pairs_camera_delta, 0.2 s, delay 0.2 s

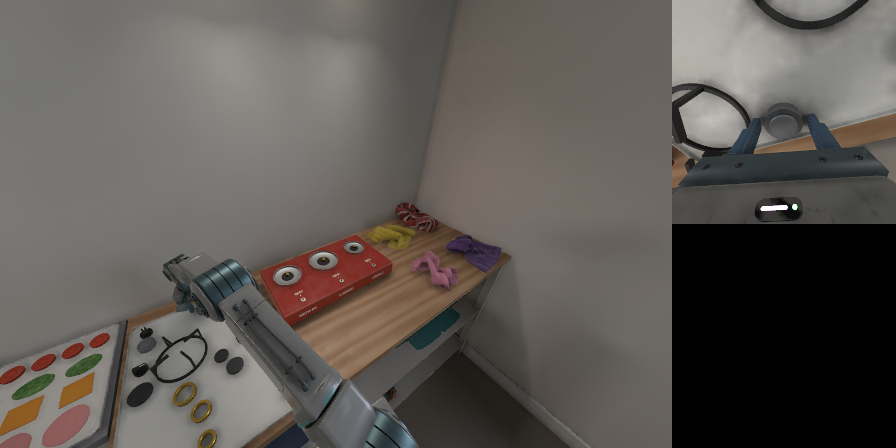R -492 305 832, -6 76 65, -95 16 -27, 67. Base. Camera 711, 0 -86 -51

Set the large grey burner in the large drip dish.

position x=+0 y=-4 z=-2 grip=-30 | base forward=+0 left=+0 turn_left=+0.0
